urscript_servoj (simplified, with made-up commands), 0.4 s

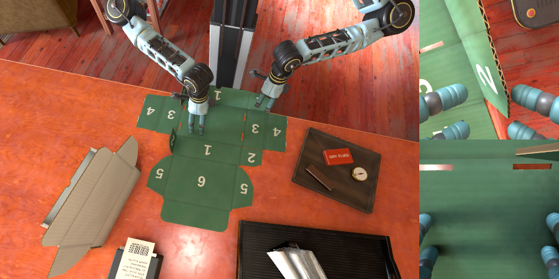R joints 51 17 -77 83 54 -86 -120, 442 -32 15, 0 0 -100, -100 -4 0, 107, tips 19 -61 131, 19 62 131, -19 62 131, -19 -62 131. L joints 31 59 -64 126 48 -81 45, 344 196 37, 9 -2 -100, -95 30 -9, 32, tips 19 24 109, 19 -24 109, -19 -24 109, -19 24 109. Torso joints 847. Base. Camera 826 76 744, -38 -7 -92, -22 98 2
right: servoj([0.8986, 0.3035, -1.3401, 1.4541, 0.9383, -1.4955, -2.0885])
right: rq_move(10)
right: set_thumb([0.019, -0.061, 0.131])
right: set_index([0.019, 0.062, 0.131])
right: set_middle([-0.019, 0.062, 0.131])
right: set_ring([-0.019, -0.062, 0.131])
left: servoj([0.5414, 1.0220, -1.1204, 2.1977, 0.8361, -1.4221, 0.7904])
left: rq_move(181)
left: set_thumb([0.019, 0.024, 0.109])
left: set_index([0.019, -0.024, 0.109])
left: set_middle([-0.019, -0.024, 0.109])
left: set_ring([-0.019, 0.024, 0.109])
set_torso([0.847])
set_base([0.000, 0.000, 0.0000])

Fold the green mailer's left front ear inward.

right: servoj([0.8878, 0.2944, -1.3505, 1.4227, 0.9312, -1.4751, -2.0995])
right: rq_move(45)
right: set_thumb([0.018, -0.061, 0.131])
right: set_index([0.019, 0.059, 0.133])
right: set_middle([-0.019, 0.059, 0.132])
right: set_ring([-0.019, -0.061, 0.131])
left: servoj([0.5447, 0.9855, -1.1414, 2.1147, 0.8171, -1.3740, 0.6986])
left: set_ring([-0.019, 0.024, 0.110])
set_torso([0.846])
